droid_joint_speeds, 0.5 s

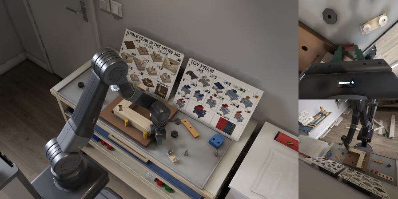R joints 19 44 98 0 38 28, 461 -206 57, 0 0 -100, -73 -69 0, 39. Torso joints 470. Base. Camera -173 -611 1226, 53 39 -75, 59 -80 0

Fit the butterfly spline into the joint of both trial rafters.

[-0.30, -0.40, 0.03, 0.00, 0.37, 0.30, 0.74, 0.000, 0.000, 0.000, 0.000]
